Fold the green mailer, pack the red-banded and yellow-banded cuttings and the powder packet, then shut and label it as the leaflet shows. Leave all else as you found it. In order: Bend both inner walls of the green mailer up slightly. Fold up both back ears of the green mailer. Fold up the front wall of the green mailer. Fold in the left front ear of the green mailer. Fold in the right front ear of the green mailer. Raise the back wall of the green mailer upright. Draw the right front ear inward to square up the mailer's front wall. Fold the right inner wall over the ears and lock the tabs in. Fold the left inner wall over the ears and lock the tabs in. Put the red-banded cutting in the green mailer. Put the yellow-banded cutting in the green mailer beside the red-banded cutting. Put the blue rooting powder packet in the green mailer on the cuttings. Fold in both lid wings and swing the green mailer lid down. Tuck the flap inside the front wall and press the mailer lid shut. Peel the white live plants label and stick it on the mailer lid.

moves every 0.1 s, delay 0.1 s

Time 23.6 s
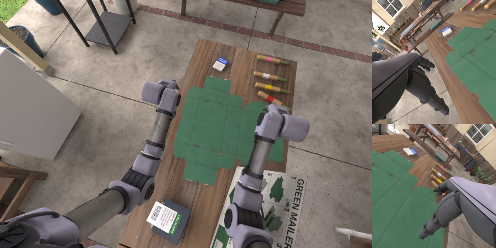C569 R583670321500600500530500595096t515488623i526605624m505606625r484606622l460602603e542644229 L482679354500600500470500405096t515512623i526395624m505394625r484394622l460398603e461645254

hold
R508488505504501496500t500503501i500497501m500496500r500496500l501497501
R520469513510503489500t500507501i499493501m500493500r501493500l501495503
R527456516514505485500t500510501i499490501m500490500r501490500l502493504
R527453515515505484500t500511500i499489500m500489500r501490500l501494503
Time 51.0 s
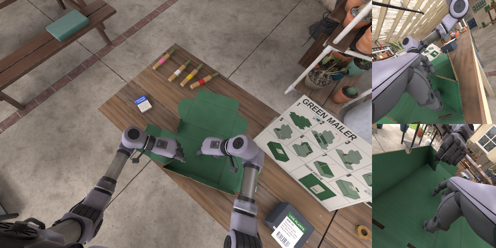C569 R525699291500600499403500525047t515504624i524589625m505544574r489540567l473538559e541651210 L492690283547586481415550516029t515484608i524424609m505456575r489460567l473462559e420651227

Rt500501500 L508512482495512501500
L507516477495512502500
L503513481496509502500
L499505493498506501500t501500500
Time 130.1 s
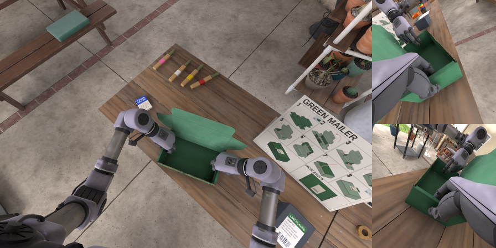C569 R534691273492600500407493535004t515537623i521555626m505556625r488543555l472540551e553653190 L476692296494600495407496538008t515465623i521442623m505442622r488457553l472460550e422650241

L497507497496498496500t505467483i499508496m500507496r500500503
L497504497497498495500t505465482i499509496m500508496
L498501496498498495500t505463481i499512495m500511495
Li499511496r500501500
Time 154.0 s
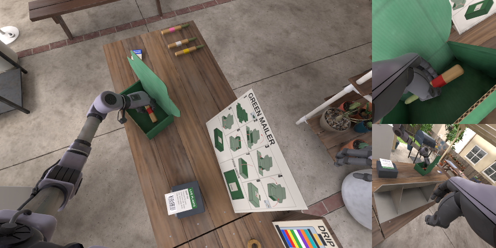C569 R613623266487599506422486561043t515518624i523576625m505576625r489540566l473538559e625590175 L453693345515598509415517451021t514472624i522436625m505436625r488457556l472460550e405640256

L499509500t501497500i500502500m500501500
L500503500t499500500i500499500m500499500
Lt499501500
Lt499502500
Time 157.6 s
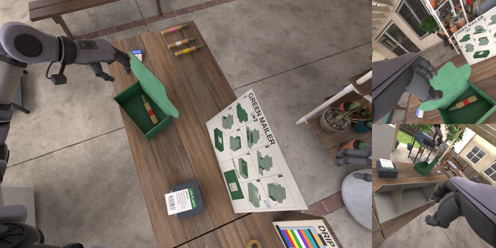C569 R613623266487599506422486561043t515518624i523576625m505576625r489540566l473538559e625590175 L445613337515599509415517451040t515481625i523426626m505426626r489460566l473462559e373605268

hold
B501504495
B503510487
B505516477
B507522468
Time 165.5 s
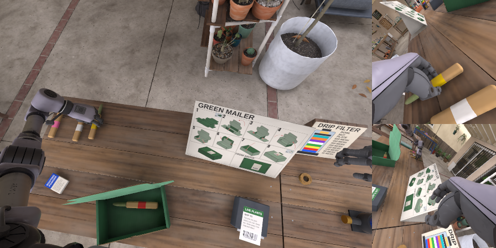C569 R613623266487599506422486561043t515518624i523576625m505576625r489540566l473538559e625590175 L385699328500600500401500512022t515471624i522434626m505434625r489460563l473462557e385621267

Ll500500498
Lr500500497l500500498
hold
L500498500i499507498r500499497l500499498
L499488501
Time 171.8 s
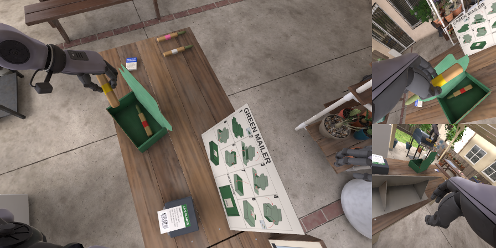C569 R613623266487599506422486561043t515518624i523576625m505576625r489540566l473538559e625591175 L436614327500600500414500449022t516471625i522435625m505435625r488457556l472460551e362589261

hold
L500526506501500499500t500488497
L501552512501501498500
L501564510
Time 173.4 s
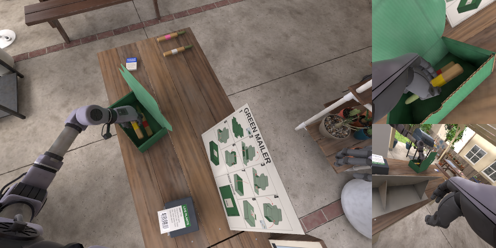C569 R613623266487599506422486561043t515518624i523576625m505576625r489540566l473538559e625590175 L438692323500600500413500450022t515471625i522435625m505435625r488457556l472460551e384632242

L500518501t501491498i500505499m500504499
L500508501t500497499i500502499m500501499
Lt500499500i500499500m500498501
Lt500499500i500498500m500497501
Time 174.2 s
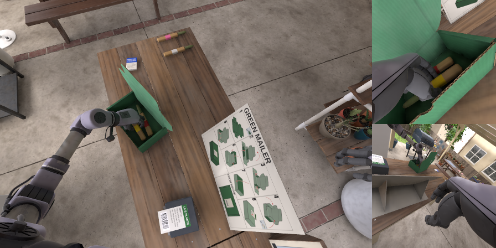C569 R613623266487599506422486561043t515518624i523576625m505576625r489540566l473538559e625591175 L439697324502600502413502451025t515475625i522433625m505437623r488457556l472460551e388636241

Li500495500m500486502r500502506l500501504
Lt500504500m500485503r500503507l500501504
Lt500500501i500498500m500486503r500502506l500501505
Lt500499500i500499500m500488503r500501504
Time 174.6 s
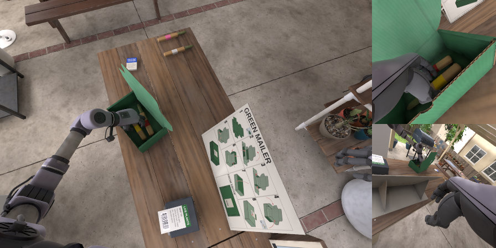C569 R613623266487599506422486561043t515518624i523576625m505576625r489540566l473538559e625591175 L438697324501600502413502450036t515480624i523428625m505429624r489459562l472461555e388636241

Li500501500m500489503r500500503l500501503
Lt500499500l500501502
Li500501500
hold
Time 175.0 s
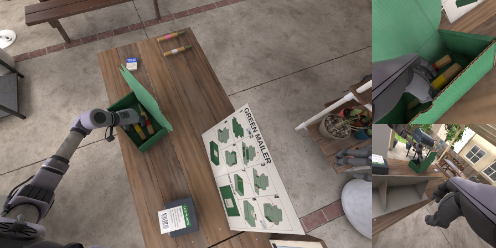C569 R613623266487599506422486561043t515518624i523576625m505576625r489540566l473538559e625590175 L438697324501600502413502450038t515479624i523428625m505424625r489460566l473462559e388636241

Lm500495502
L500501499
L500489499m500496502
L501473499m500498501
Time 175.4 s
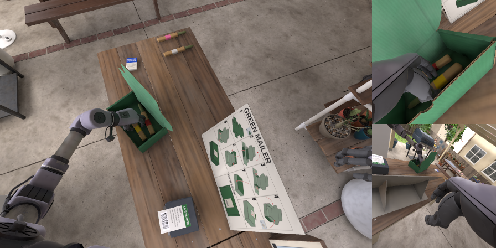C569 R613623266487599506422486561043t515518624i523576625m505576625r489540566l473538559e625590175 L438697324501600501413501450039t515478625i523428625m505421627r489460566l473462559e388635241

L500458501499500501500m500505499
L497453500t500503500i500497500m500504498
L489454497t500506500i501493500m500500498
L480458494t500509500i501490500m500494499
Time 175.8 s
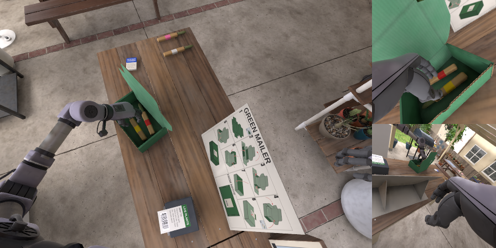C569 R613622266487599506422486561043t515518624i523576625m505576625r489540566l473538559e625590175 L437679323500600501413500450039t515480625i523427625m505424626r489460566l473462559e380628244

L475459494t500511500i501489500m500491500
L478462495m500493500
L487477497
hold
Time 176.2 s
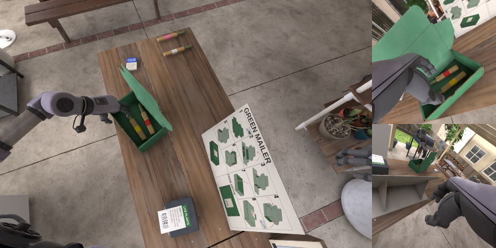C569 R613623266487599506422486561043t515518624i523576625m505576625r489540566l473538559e625590175 L428662321499600500413500450060t515491625i524415625m505415625r489460566l473462559e363604247

hold
hold
hold
L500500500 B499505497
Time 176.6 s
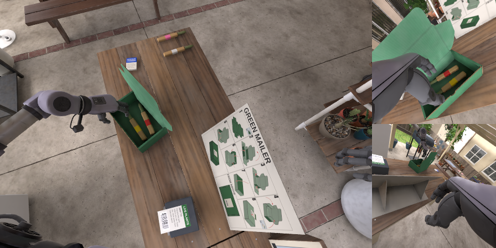C569 R613623266487599506422486561043t515518624i523576625m505576625r489540566l473538559e625590175 L428662321500600500413500450062t515491625i524415625m505414625r489460566l473462559e361601247

B498512492
B496520486
B494527481
B493534477
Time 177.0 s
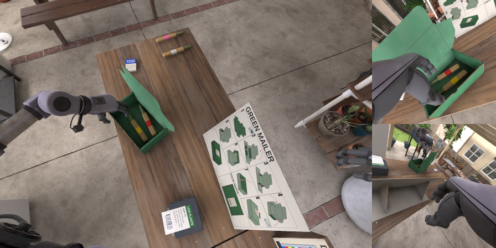C569 R613622266487599506422486561043t515518624i523576625m505576625r489540566l473538559e627590176 L428662321500600500413500450062t515491625i524415625m505414625r489460566l473462559e362601246

B491541472
B490546468
B490552464
B489557461
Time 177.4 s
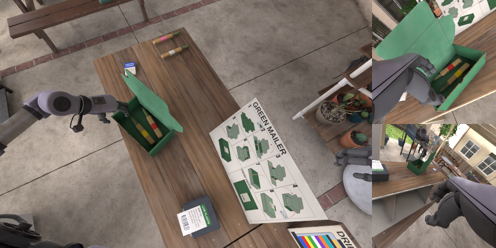C569 R613622266487599506422486561043t515518624i523576625m505576625r489540566l473538559e628590177 L428662321500600500413500450062t515491625i524415625m505414625r489460566l473462559e363601245

B488562458
B488565456
B488567454
B487569452
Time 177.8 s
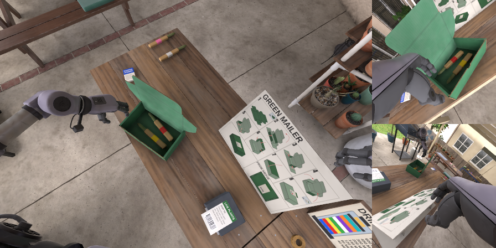C569 R614622266487599506422486561043t515518624i523576625m505576625r489540566l473538559e629590177 L428662321500600500413500450062t515491625i524415625m505414625r489460566l473462559e364601244

B487569452
B487571451
B488569452
B488568453
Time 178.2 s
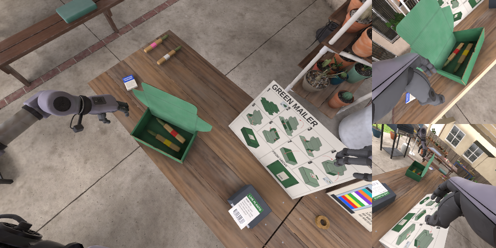C569 R613622266487599506422486561043t515518624i523576625m505576625r489540566l473538559e630590177 L428662321500600500413500450062t515491625i524415625m505414625r489460566l473462559e364601244

B488564456
B488562457
B489558460
B490552464
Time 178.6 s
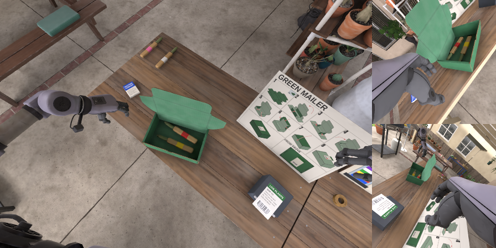C569 R613623266487599506422486562043t515518624i523576625m505576625r489540566l473538559e629590177 L428662321500600500413500450062t515491625i524415625m505414625r489460566l473462559e364601245

B490547468
B491539473
B493533477
B495526482
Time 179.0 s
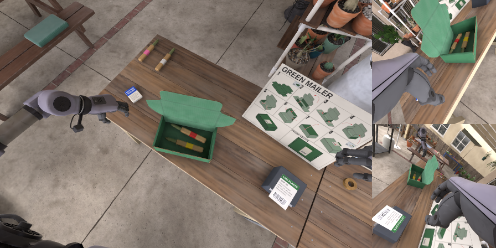C569 R613623266487599506422486562043t515518624i523576625m505576625r489540566l473538559e627590176 L428662321500600500413500450062t515491625i524415625m505414625r489460566l473462559e363601246

B496519487
B497511492
hold
hold
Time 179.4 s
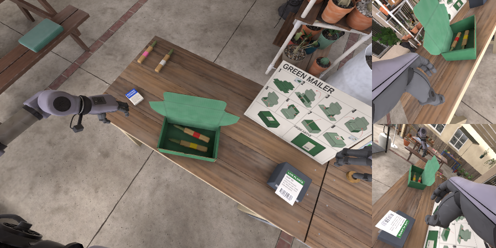C569 R613623266487599506422486561043t515518624i523576625m505576625r489540566l473538559e625590175 L428662321500600500413500450062t515491625i524415625m505414625r489460566l473462559e361601247

hold
hold
L498500504
L490503523503496501500t500504500i500496500m500496500
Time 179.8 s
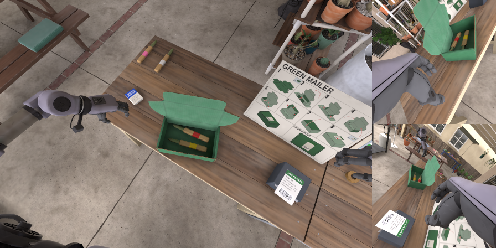C569 R613623266487599506422486561043t515518624i523576625m505576625r489540566l473538559e625590175 L428662321500600500413500450062t515491625i524415625m505414625r489460566l473462559e361601247

L482506543506491502500t500508500i501493500m500493500
L480509553506490502500t500509500i501491500m500491500
L483511557504489502500
L493513557501490501500
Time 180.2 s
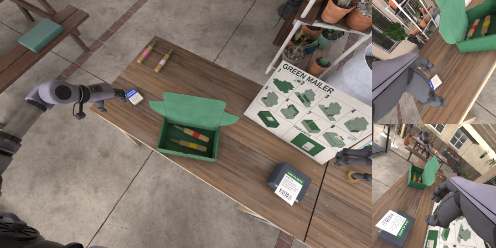C569 R613623266487599506422486561043t515518624i523576625m505576625r489540566l473538559e625590175 L420665340498600506420502440077t515499625i525407625m505407625r489460566l473462559e368611251

L504514556499491499500
L520514551497494498500
L531512544495497498500
L525506526496499499500
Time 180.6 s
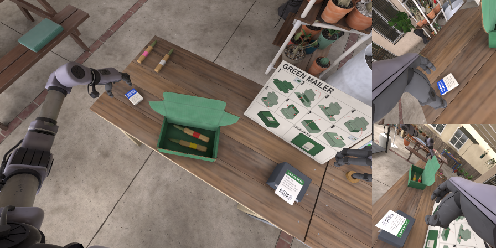C569 R613623266487599506422486561043t515518624i523576625m505576625r489540566l473538559e625590175 L425671362500600502427501432081t515501625i525405625m505405625r489460566l473462559e388624267

L510501509499500500500
hold
hold
L500500500
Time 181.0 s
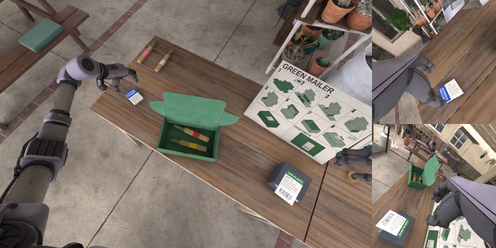C569 R613623266487599506422486561043t515518624i523576625m505576625r489540566l473538559e625590175 L429672366500600500427500432081t515501625i525405625m505405625r489460566l473462559e397625274

hold
L500509501
L500524503
L500535504
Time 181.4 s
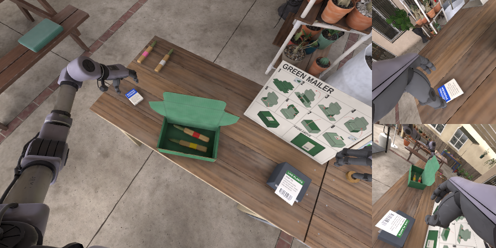C569 R613623266487599506422486561043t515518624i523576625m505576625r489540566l473538559e625590175 L429675367500600500427500432081t515501625i525405625m505405625r489460566l473462559e398626274

L500538505
L500539504
L500541502
L500535500500499501500
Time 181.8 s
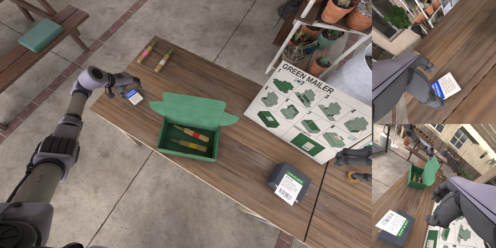C569 R613623266487599506422486561043t515518624i523576625m505576625r489540566l473538559e625590175 L429691368501600500427500432081t515501625i525405625m505405625r489460566l473462559e405628277

L501521500
L500509500
L500503500501500500500
hold
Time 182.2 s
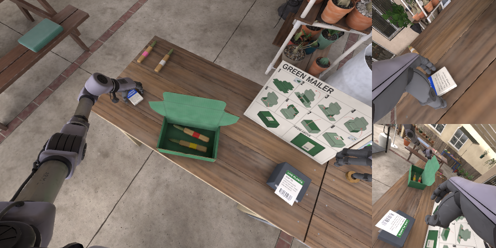C569 R613623266487599506422486561043t515518624i523576625m505576625r489540566l473538559e625590175 L429699369500600500428500431081t515501625i525405625m505405625r489460566l473462559e409628279

hold
Lt500498500i500504500m500504500
Lt500497500i499506500m500505500
Lt500497500
Lt500497500i499506500m500505500
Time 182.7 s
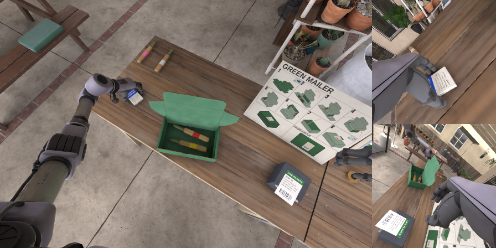C569 R613623266487599506422486561043t515518624i523576625m505576625r489540566l473538559e625590175 L429700369500600501428500431075t515499625i524410625m505407625r489460566l473462559e409628279

Lt500497499i499506500m500505500
Li499506500m500505500
Lt500496500i499505500m500505500
Lt500494500i500505500m500505500
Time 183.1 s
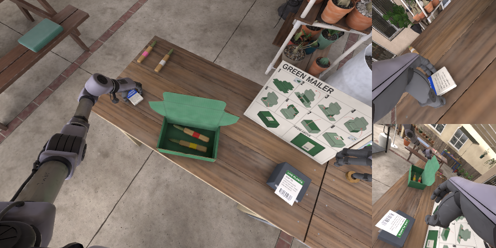C569 R613623266487599506422486561043t515518624i523576625m505576625r489540566l473538559e625591175 L429700369500600500428500431067t515495624i524416625m505412625r489460566l473462559e409628279

Lt500494500i500505500m500505500
Lt500495500i500505500m500505500
Lt500500501i500501500m500505500
Lm500505500
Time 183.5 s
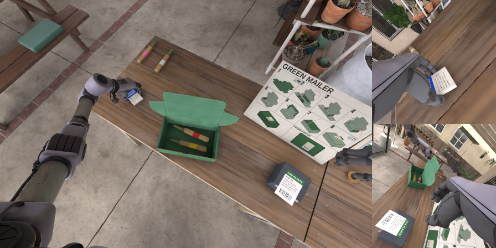C569 R613623266487599506422486561043t515518624i523576625m505576625r489540566l473538559e625590175 L429699369500600500428500431058t515491624i524419625m505417625r489460566l473462559e409628279

Lm500505500
Lt500496500i500501500m500500501
Lt500491499i500504500m500501500r500500499l500500499
Lt501486499i500506500m500503499r500500497l500500497
Lm500504499
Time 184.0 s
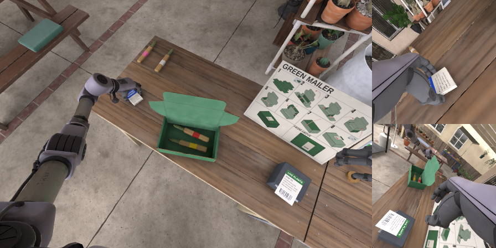C569 R613623266487599506422486561043t515518624i523576625m505576625r489540566l473538559e625590175 L429699369500600500428500431056t515491625i524419625m505419625r489460565l473462559e409628279

L500501500t501488499i499507499m500506499r500500497
Lt501488499r500500497l500500498
Ll500500498
Lr500500497l500500498
L500494500r500499497l500499498
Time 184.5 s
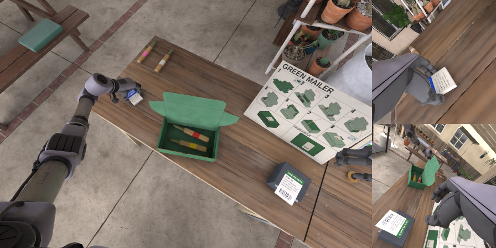C569 R613623266487599506422486561043t515518624i523576625m505576625r489540566l473538559e625590175 L429699369500600500428500431055t515490624i523420625m505420625r489460561l473462555e409628279

L500483500
L500471500r500499498l500499498
L500463500
L500461500r500499498l500499498
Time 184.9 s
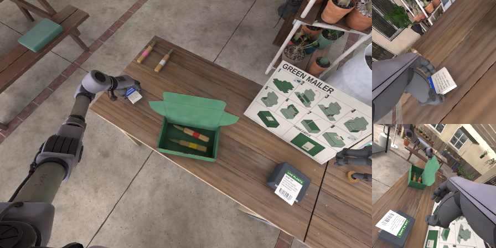C569 R613623266487599506422486561043t515518624i523576625m505576625r489540566l473538559e625590175 L429693369500600500428500431055t515490624i523420625m505420625r488459558l473461553e406628277

L500459501
L496469489501504504500
L489486469503510512500
L489498451504515517500
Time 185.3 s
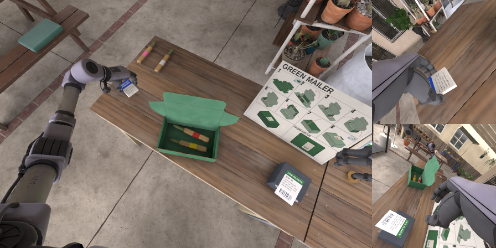C569 R613623266487599506422486561043t515518624i523576625m505576625r489540566l473538559e625591175 L428676367497600501426499433055t515490624i523420625m505420625r488458556l472460551e399626274

L496501443504518518500
L505501441503520517500
L512502440501520514500
L518502440501518511500
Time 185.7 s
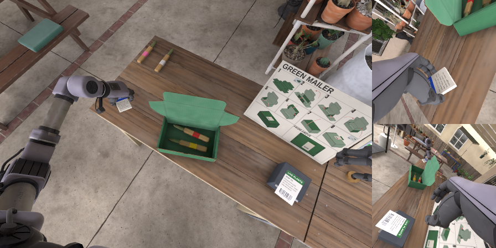C569 R613623266487599506422486561043t515518624i523576625m505576625r489540566l473538559e625590175 L425676344473595512414481453055t515490624i523420625m505420625r488458556l472460551e385627257

L521501441501516509500
L524500443500515506500
L528499446499513503500
L534499450499509501500
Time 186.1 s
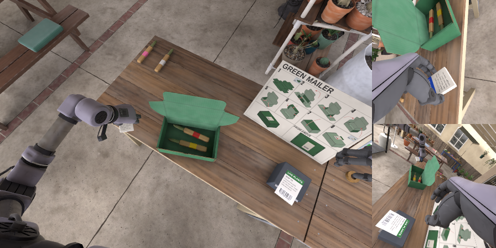C569 R613623266487599506422486561043t515518624i523576625m505576625r489540566l473538559e625591175 L434676319463590522408469475055t515490624i523420625m505420625r488458556l472460551e379627244

L540500455499505497500
L548500466498500493500
L554500481497494490500
L558500496495490488500
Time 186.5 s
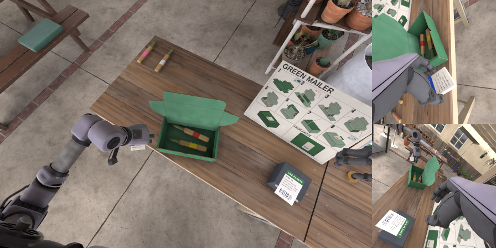C569 R613623266487599506422486561043t515518624i523576625m505576625r489540566l473538559e625590175 L452675300468592524406472482055t515490624i523420625m505420625r488458556l472460551e388637232

L559500504493490487500
L558498509492492487500
L559496510492493487500
L558493509492495488500
